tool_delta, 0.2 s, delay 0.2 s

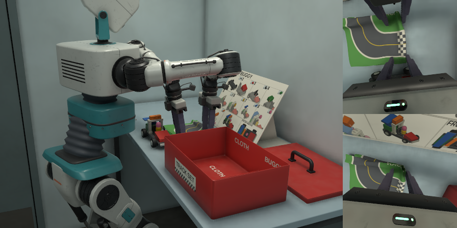R 160 565 1524, -3 100 -1, 37 0 -93, 44. L 38 562 1478, 16 99 6, 37 0 -93, 45. Base. Camera 1375, 0 30 95, 100 1 0

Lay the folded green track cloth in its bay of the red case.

R499509464500500500512 L506509465500500500512 B500500500
